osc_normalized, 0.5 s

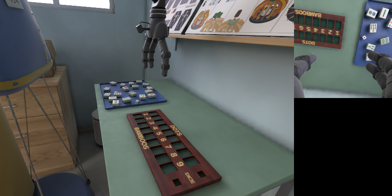R 605 -70 1014, 1 0 -100, -16 99 0, 118, tips 0 -73 177, 15 67 178, -15 67 178. Camera 405 -655 1141, 25 88 -40, 96 -26 3

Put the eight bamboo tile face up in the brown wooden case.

[-0.128, 0.463, -0.280, 0.001, 0.001, 0.218, -0.07, 0.000, 0.083, 0.001, 0.000, -0.110, 0.000, 0.000, -0.110, 0.000]
